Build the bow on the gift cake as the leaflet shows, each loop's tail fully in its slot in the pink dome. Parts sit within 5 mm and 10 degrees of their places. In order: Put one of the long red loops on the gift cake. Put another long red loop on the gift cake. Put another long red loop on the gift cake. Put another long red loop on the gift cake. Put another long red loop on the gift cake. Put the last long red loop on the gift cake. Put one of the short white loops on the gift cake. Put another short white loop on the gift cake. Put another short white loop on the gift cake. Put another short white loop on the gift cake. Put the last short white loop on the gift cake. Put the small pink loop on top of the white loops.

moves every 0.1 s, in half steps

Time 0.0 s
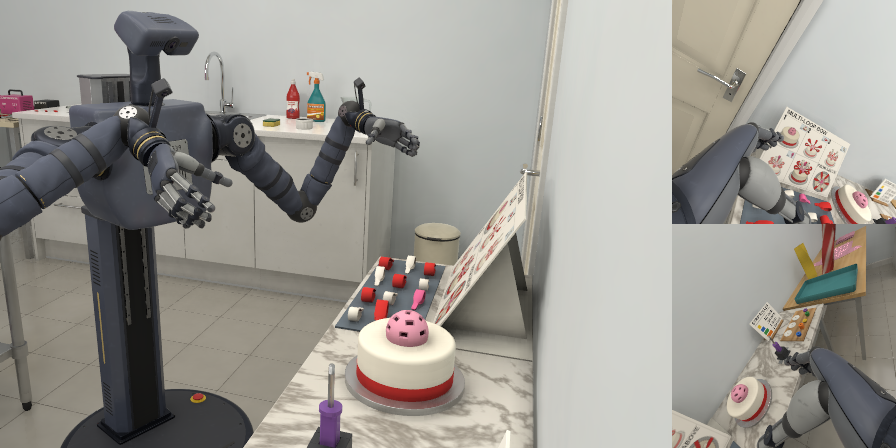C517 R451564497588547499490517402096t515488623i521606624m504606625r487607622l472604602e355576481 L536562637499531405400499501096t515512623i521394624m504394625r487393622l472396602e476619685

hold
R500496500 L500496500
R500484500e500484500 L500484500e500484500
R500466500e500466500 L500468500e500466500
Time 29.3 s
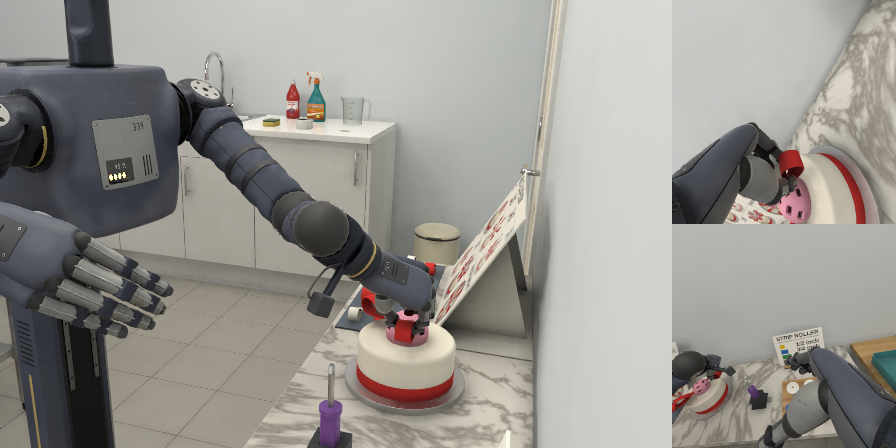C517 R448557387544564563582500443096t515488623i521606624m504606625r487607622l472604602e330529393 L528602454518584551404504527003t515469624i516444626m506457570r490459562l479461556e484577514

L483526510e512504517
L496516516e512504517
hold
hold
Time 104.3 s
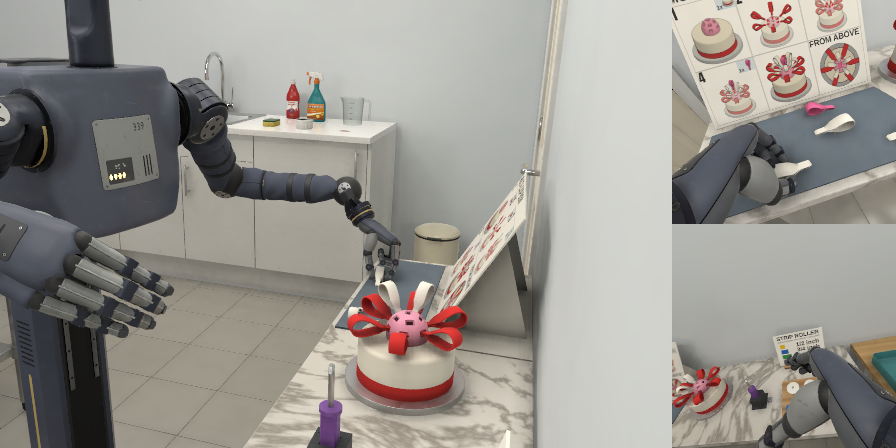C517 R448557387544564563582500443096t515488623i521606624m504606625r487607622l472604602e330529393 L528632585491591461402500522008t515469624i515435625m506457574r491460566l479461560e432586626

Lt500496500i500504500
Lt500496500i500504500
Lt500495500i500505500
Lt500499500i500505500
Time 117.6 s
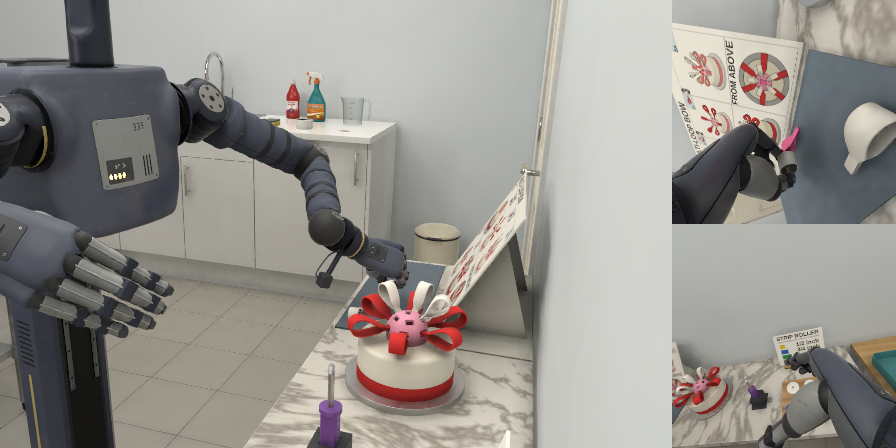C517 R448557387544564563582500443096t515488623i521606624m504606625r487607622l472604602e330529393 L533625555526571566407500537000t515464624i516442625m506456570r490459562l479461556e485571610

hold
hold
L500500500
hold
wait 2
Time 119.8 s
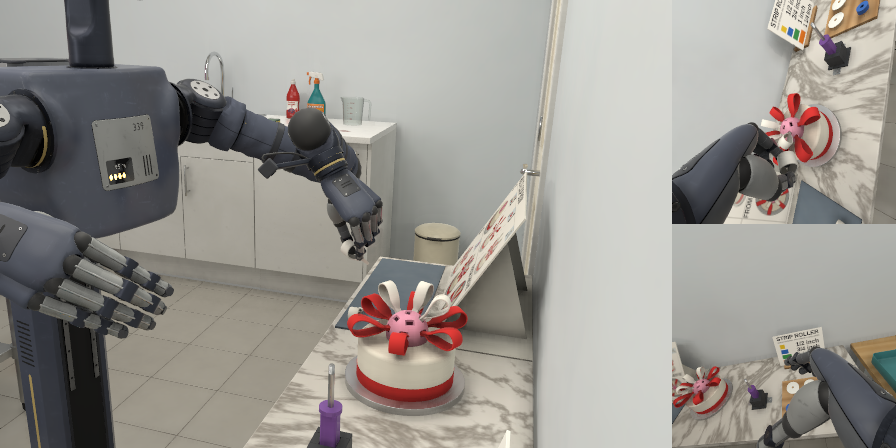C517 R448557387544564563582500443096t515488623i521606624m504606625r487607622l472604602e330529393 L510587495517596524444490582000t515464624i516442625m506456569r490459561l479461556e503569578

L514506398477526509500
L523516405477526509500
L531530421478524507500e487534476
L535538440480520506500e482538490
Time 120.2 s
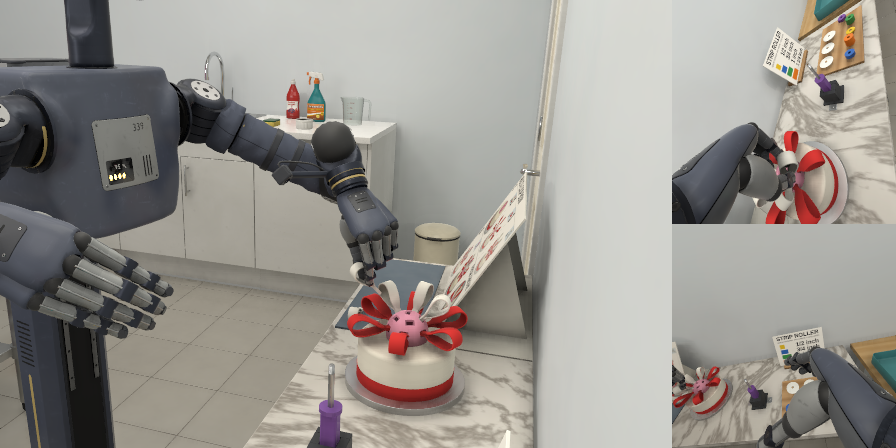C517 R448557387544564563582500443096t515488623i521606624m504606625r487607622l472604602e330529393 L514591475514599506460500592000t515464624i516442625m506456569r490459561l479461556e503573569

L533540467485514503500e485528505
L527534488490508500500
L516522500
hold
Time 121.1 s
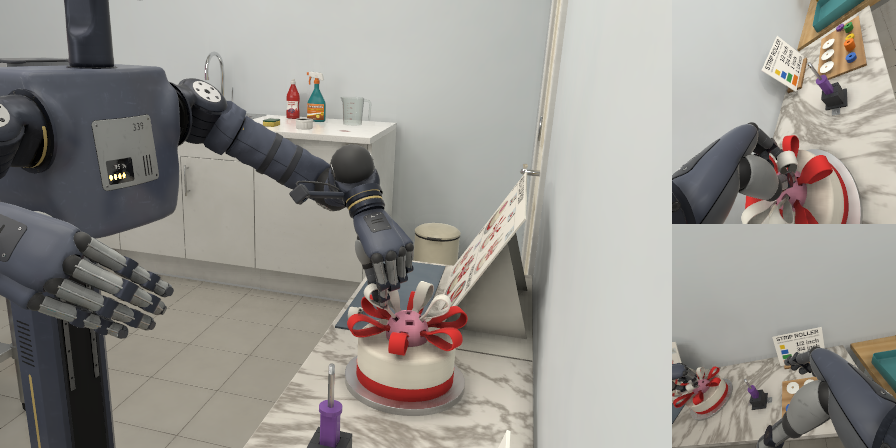C517 R448557387544564563582500443096t515488623i521606624m504606625r487607622l472604602e330529393 L520598472513599498465506594000t515464624i516442625m506456569r490459561l479461556e500578571

L509510504
L509512504
L509514504
L509514504
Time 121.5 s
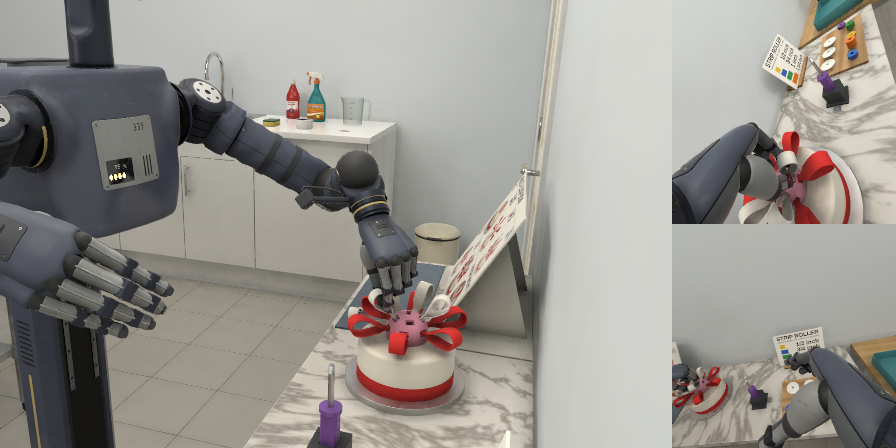C517 R448557387544564563582500443096t515488623i521606624m504606625r487607622l472604602e330529393 L521600473513599498465506594000t515464624i516442625m506456569r490459561l479461556e499579573

L509512504
hold
L504502501
hold
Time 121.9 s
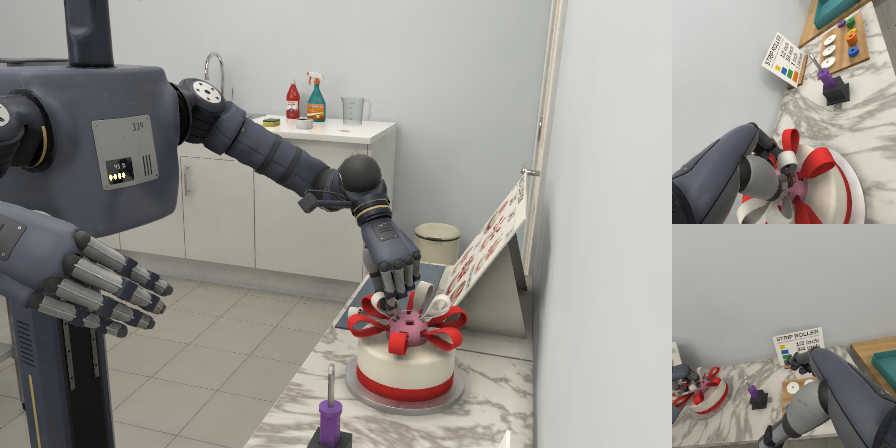C517 R448557387544564563582500443096t515488623i521606624m504606625r487607622l472604602e330529393 L523602473513599498465507594000t515464624i516442625m506456569r490459561l479461556e499579573

hold
Lt500496499l500499499
Lt500499500i500501500m500500501r500500501l501500500
Lt500504500i500496500m500500502r500500502l500500502
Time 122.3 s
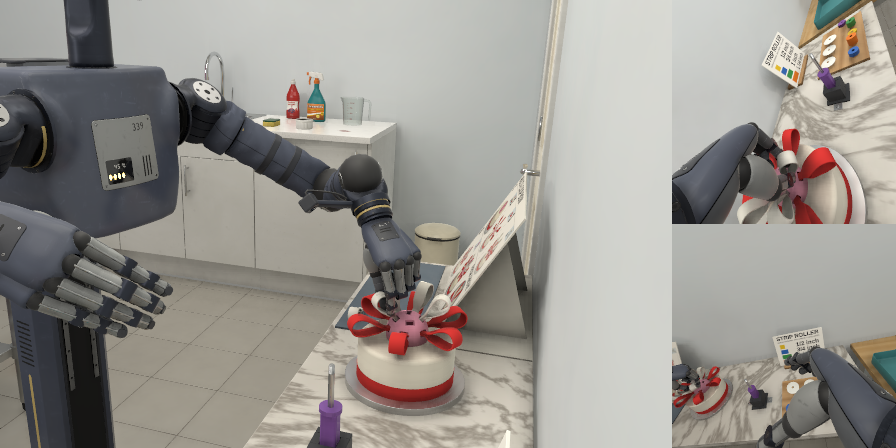C517 R448557387544564563582500443096t515488623i521606624m504606625r487607622l472604602e330529393 L523601473513599498465507594000t515464624i516442625m506456570r490459561l479460556e499579573

Lt500508500i499492500r500502503l501501503
Lt500508500i499492500m500500502r500501503
Li499493500m500500502r500500502l500500502
Li499495500
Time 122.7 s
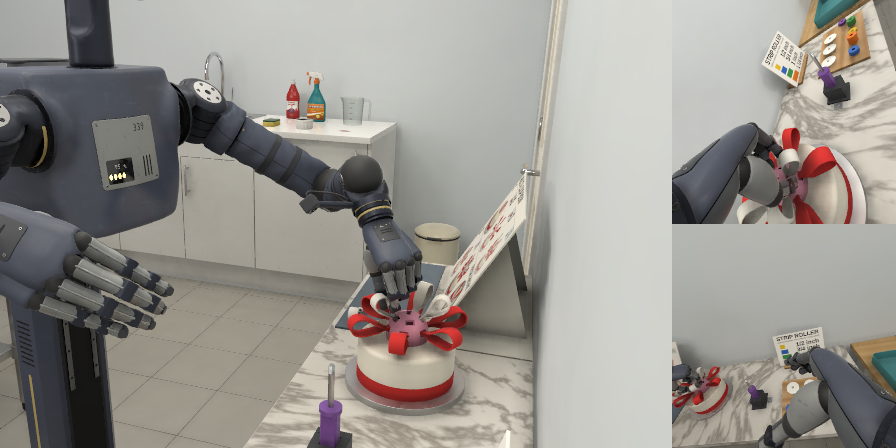C517 R448557387544564563582500443096t515488623i521606624m504606625r487607622l472604602e330529393 L523602474513599498465506594012t515472624i515434625m507456572r490460565l479461559e499579573

Li500499500m500500502r500500501
L498496500
L496480499500498498500i500502500
L497462503503494495500
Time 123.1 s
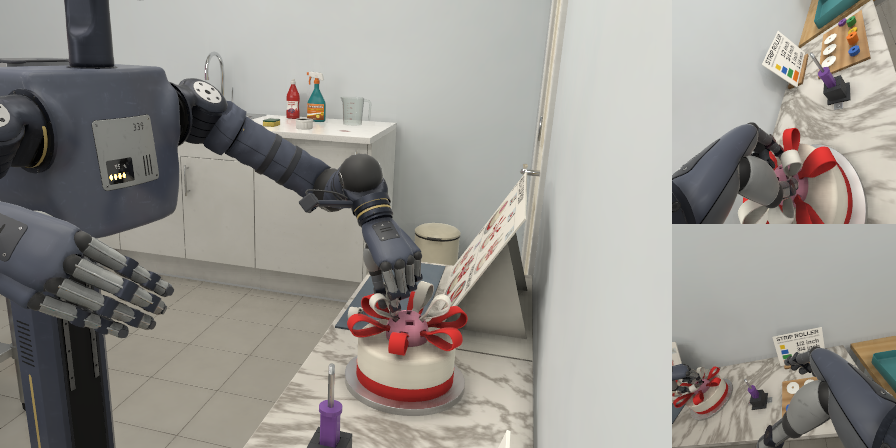C517 R448557387544564563582500443096t515488623i521606624m504606625r487607622l472604602e330529393 L523600474513599498465506593013t515473624i515433625m507456574r490460566l479461560e499579573

L501440515507484489500
L503432531510476486500
L506444555510472484500
L506468578512472482500
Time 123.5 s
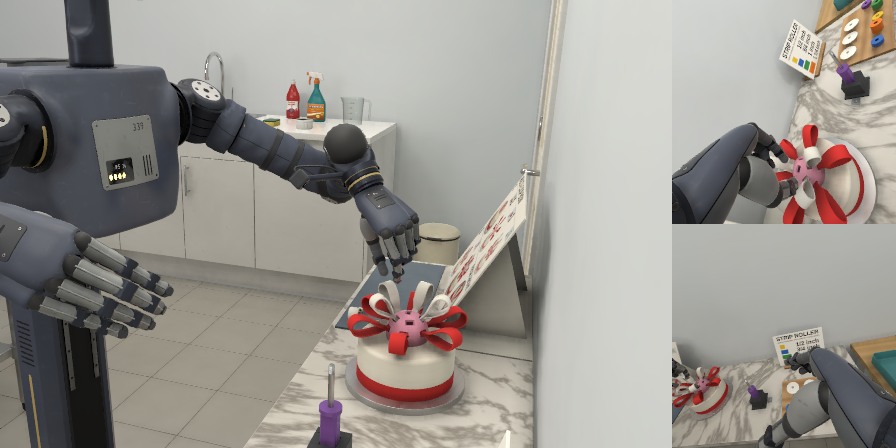C517 R448557387544564563582500443096t515488623i521606624m504606625r487607622l472604602e330529393 L524588480522597507451505587013t515473624i515434625m507456574r490460566l479461560e502573573

L504496589514470483500
L497518590516470483500
L492536586518470484500
L487544581518470486500
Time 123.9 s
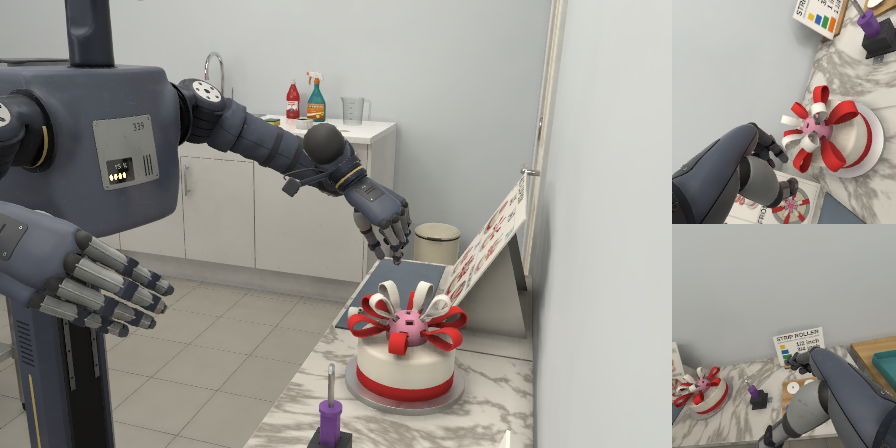C517 R448557387544564563582500443096t515488623i521606624m504606625r487607622l472604602e330529393 L524589497531593520436504577013t515473624i515434625m507456574r490460566l479461560e500573583

L484552576520470486500
L482558576519470488500
L481562572519470488500
L478566569521470489500e482518514
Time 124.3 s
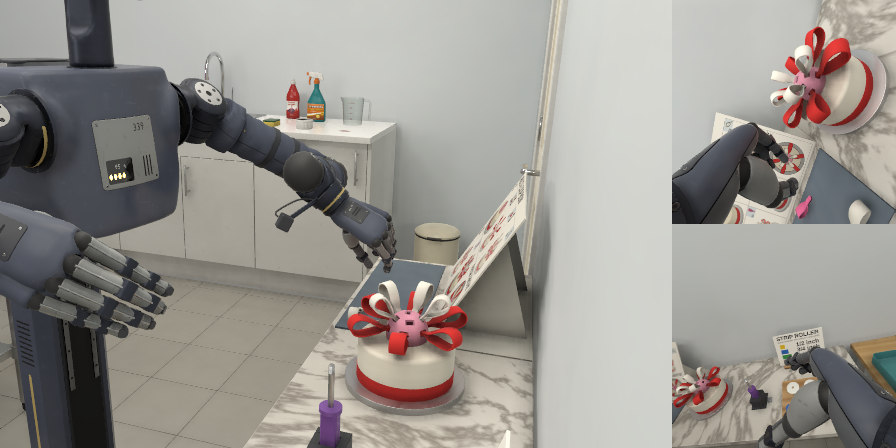C517 R448557387544564563582500443096t515488623i521606624m504606625r487607622l472604602e330529393 L520601517533585541419503559013t515473624i515434625m507456574r490460566l479461560e495576590

L477568562523470491500
L479568555520472492500e500500500
L482556535515480495500e534452485
L490536524511486496500e553420476
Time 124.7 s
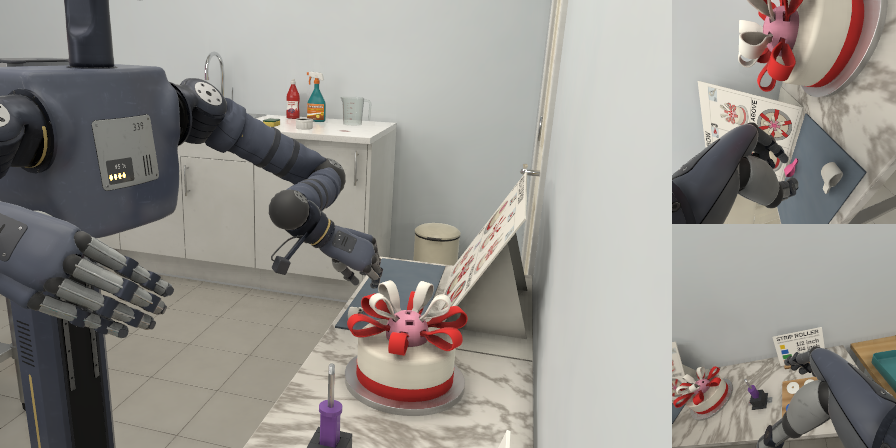C517 R448557387544564563582500443096t515488623i521606624m504606625r487607622l472604602e330529393 L516615529528576558410501543013t515473624i515434625m507456574r490460566l479461560e496574590

L495528519509488498500e548424472
L493528519508488500500e533446465
L492528517508488500500e524464469
L494532515506490499500e512488476
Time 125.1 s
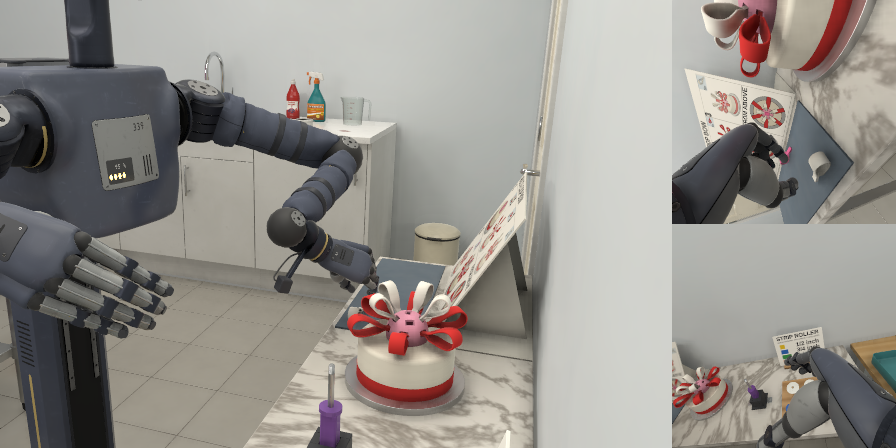C517 R448557387544564563582500443096t515488623i521606624m504606625r487607622l472604602e330529393 L514621533524572565406500535013t515473624i515434625m507456574r490460566l479461560e504562583

L496532509504494499500e504504484
L497522505
hold
hold
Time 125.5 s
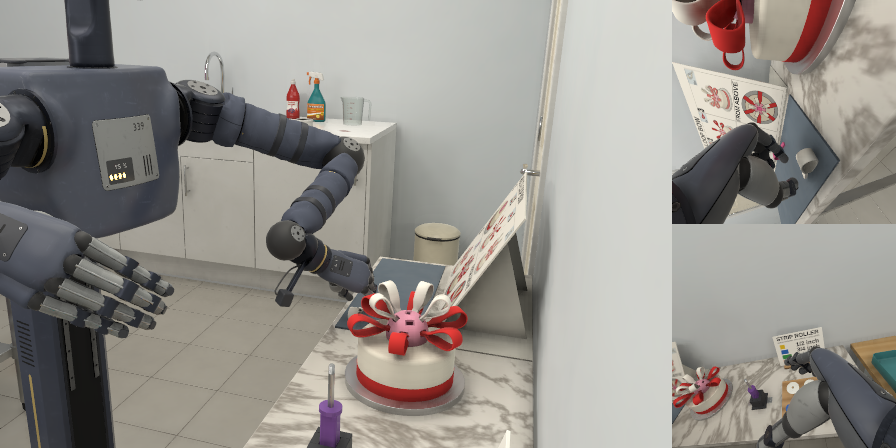C517 R448557387544564563582500443096t515488623i521606624m504606625r487607622l472604602e330529393 L514625534523570567405500532013t515473624i515434625m507456574r490460566l479461560e505563581

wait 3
L500500498
hold
hold
L500502500t500501500i500498500
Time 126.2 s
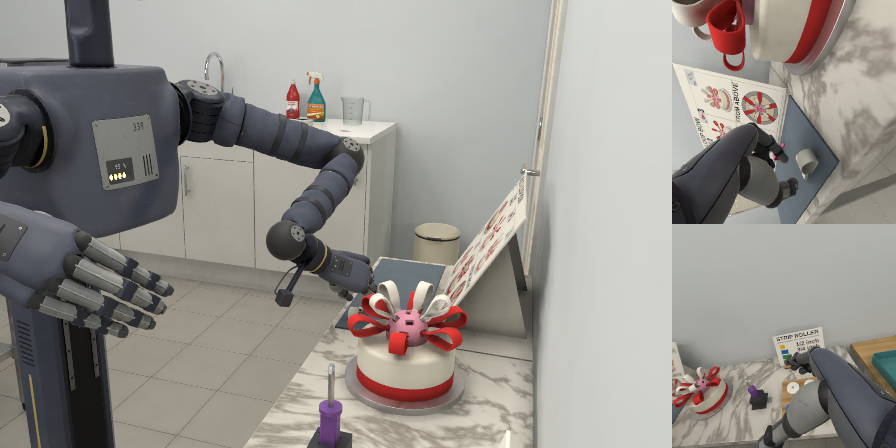C517 R448557387544564563582500443096t515488623i521606624m504606625r487607622l472604602e330529393 L514625534523570567405500532013t515473624i515434625m507456574r490460566l479461560e505563581

L498516500t500502500
L498532501500498500500i500498500
L498534501
L500526502
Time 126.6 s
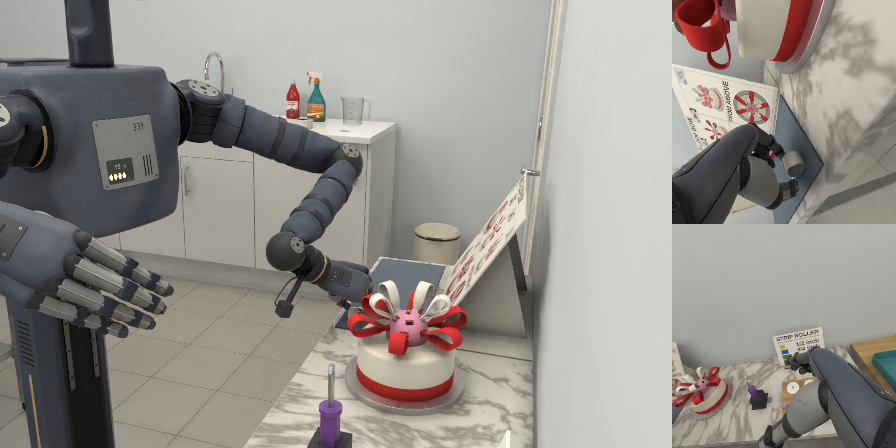C517 R448557387544564563582500443096t515488623i521606624m504606625r487607622l472604602e330529393 L513631534522570567405500531015t515475625i515432625m507456574r490460566l479461560e504565580

L500514500
hold
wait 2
Lt500494500i500504500
hold
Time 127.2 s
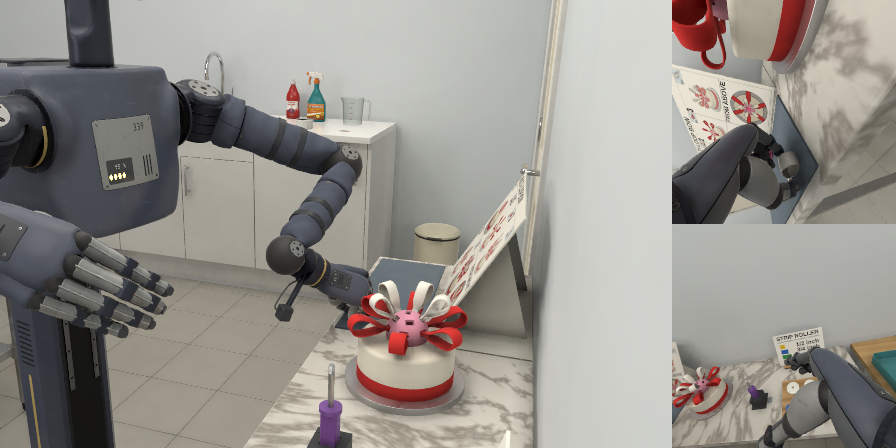C517 R448557387544564563582500443096t515488623i521606624m504606625r487607622l472604602e330529393 L513632534522570567405500531014t515474625i515432625m507456574r490460566l479461560e504566580

Lt500494500
Lt500495500i500504500
Lt500495500i500504500
Lt500495500i500504500
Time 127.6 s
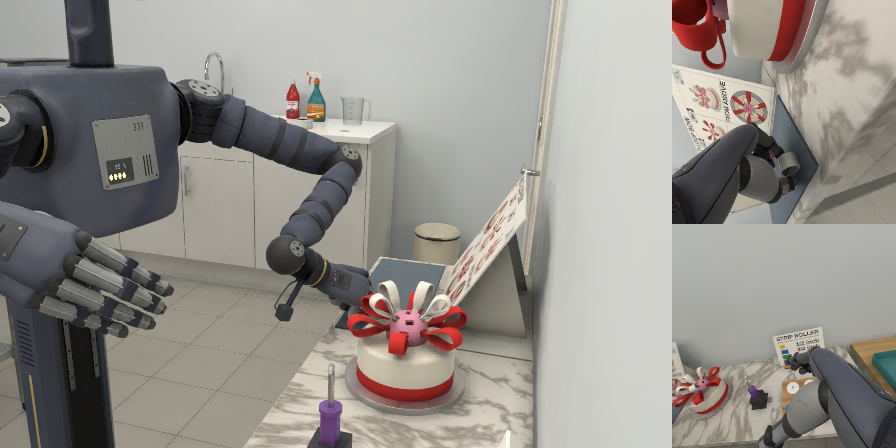C517 R448557387544564563582500443096t515488623i521606624m504606625r487607622l472604602e330529393 L513632534522570567405500531005t515467625i515437625m507456574r490460566l479461560e504566580

Lt499495500i500504500
Lt500496499i501503499m500500499l500500499
L500494500m500500497r500499498l500500498
L500486500t501495499i501505499r500500497
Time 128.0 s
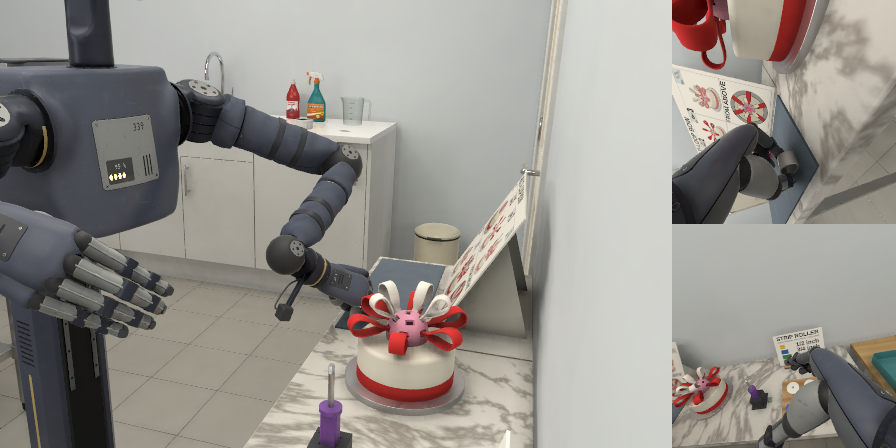C517 R448557387544564563582500443096t515488623i521606624m504606625r487607622l472604602e330529393 L513632534522570567405500531002t515464625i516439625m507456573r490460565l478461559e504566580

L500476500m500500497l501500497
L500466502r500499498e508476502
L500464500m500500498e513468499
L500470500e512470495
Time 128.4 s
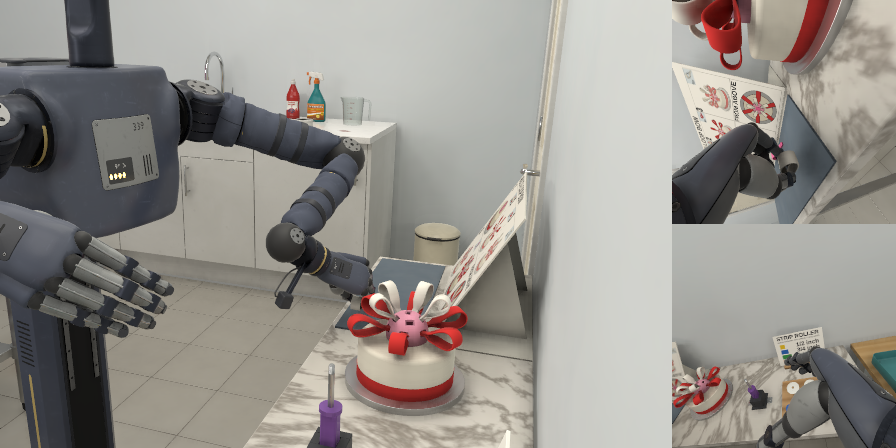C517 R448557387544564563582500443096t515488623i521606624m504606625r487607622l472604602e330529393 L513625534522571567405500531001t515464625i516440626m507456570r490459562l479461556e505562580

L500482500e510476494
hold
hold
hold
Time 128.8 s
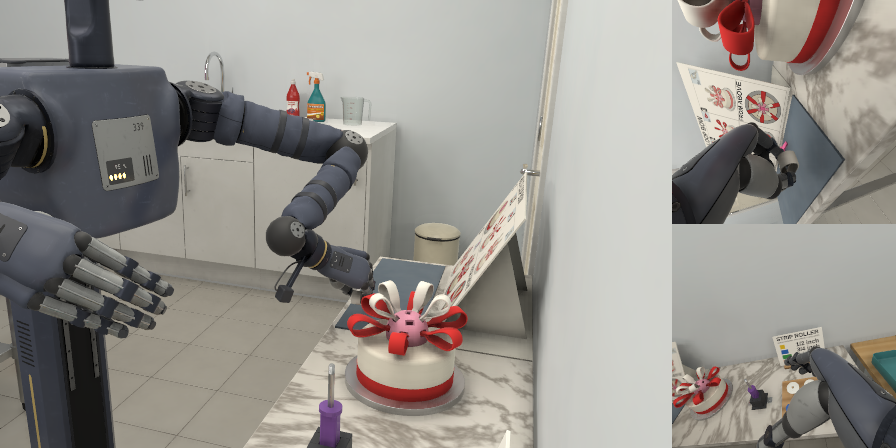C517 R448557387544564563582500443096t515488623i521606624m504606625r487607622l472604602e330529393 L513623534522571567405500531001t515464625i516440626m507456569r490459562l479461556e506559579

hold
L501482494498498500500e506484493
L505462487496498501500e511464488
L515444471490496500500e513454487
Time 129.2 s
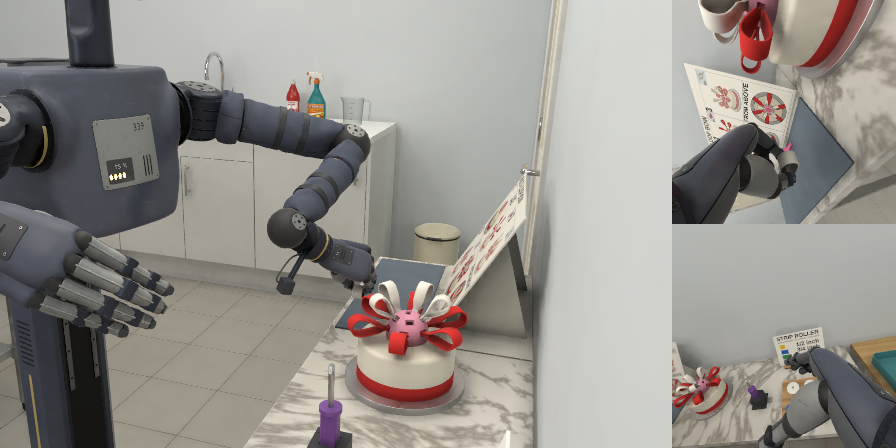C517 R448557387544564563582500443096t515488623i521606624m504606625r487607622l472604602e330529393 L514618532521572566405500530001t515464625i516440626m507456569r490459562l479461556e507555578

L523434456486492499500e513454478
L531428439482490500500e516442469
L534430428480490499500e516424450
L535434422480490499500e513418444
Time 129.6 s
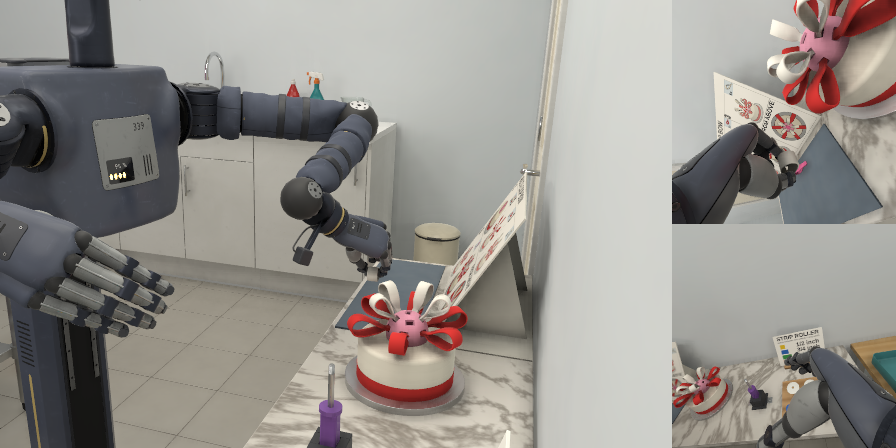C517 R448557387544564563582500443096t515488623i521606624m504606625r487607622l472604602e330529393 L521604518518580557403505523001t515464625i516440626m507456569r490459562l479461556e511542571

L534440418478490499500e506414440
Re500506500 L532444415477488501500e500422438
L531448413475488500500e496446446
L528456408475490500500
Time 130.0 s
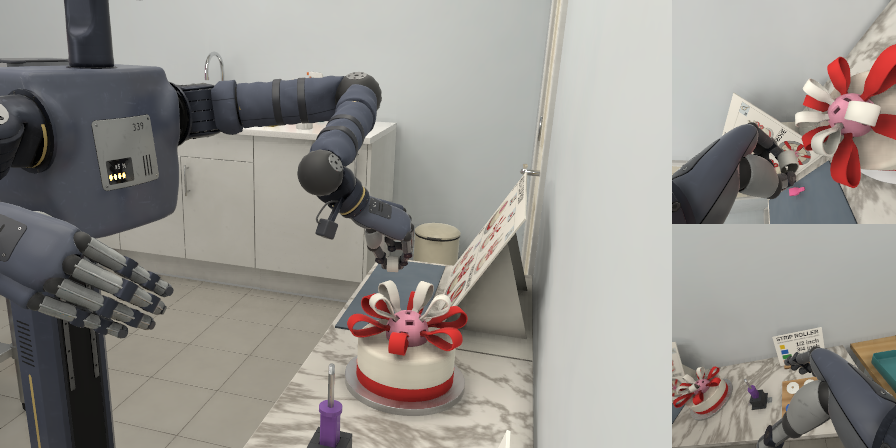C517 R448557387544564563582500443096t515488623i521606624m504606625r487607622l472604602e330530393 L527592499513589544401508514001t515464625i516440626m507456569r490459562l479461556e511527559

L528460406475490502500
L524468405475488502500
L521476402475488502500
L516488399473490502500e490506438
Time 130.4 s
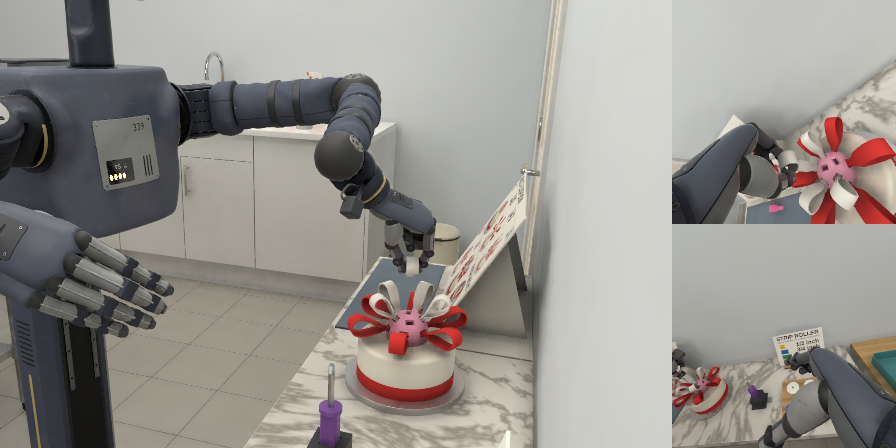C517 R448557387544564563582500443096t515488623i521606624m504606625r487607622l472604602e330530393 L532586477508596527400507504001t515464625i516440626m507456569r490459562l479461556e510527547

L511504402473490502500
L502528422475490502500
L496546448479492503500
L494548480485494501500
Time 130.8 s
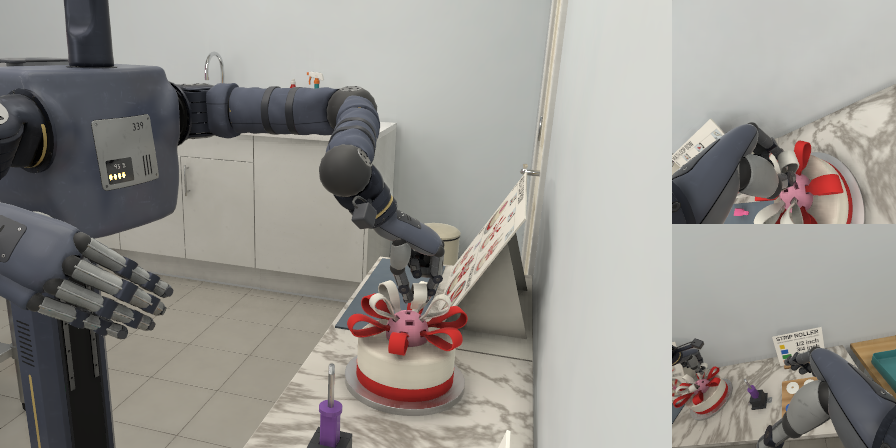C517 R448557387544564563582500443096t515488623i521606624m504606625r487607622l472604602e330530393 L532593462504599512400504496001t515464625i516440626m507456569r490459562l479461556e508532536

L495538503492498500500
L498522508496500501500
L499508504498500500500
hold
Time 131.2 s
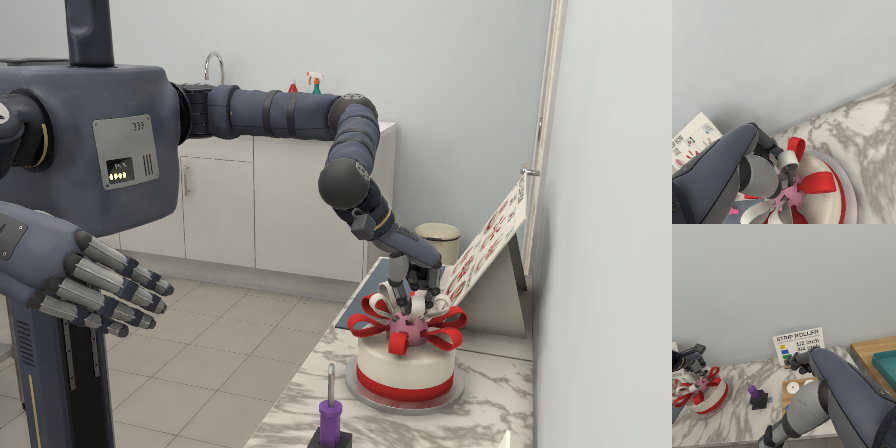C517 R448557387544564563582500443096t515488623i521606624m504606625r487607622l472604602e330530393 L531597463504600509400504495001t515464625i516440626m507456569r490459562l479461556e508536537

hold
L501502504496500499500
L500506510495502497500
L499510512
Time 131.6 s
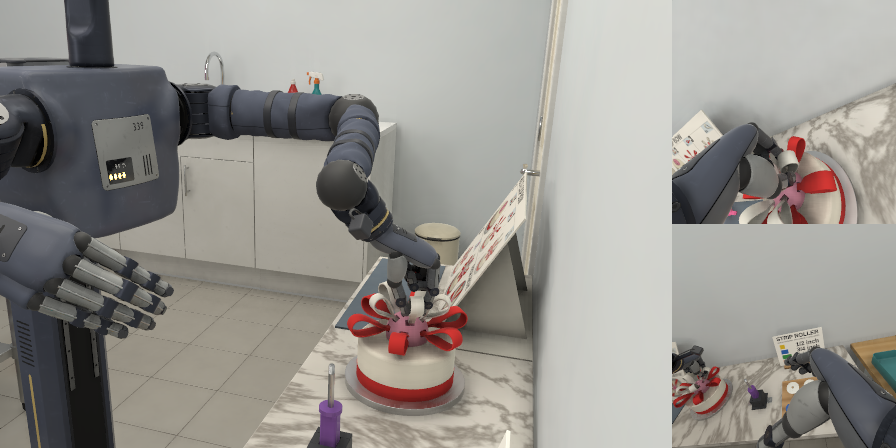C517 R448557387544564563582500443096t515488623i521606624m504606625r487607622l472604602e330530393 L531597463505600507400505496001t515464625i516440626m507456569r490459562l479461556e509536539

L500512510498500500500
L500512510
L499514512
L499514512e503496507
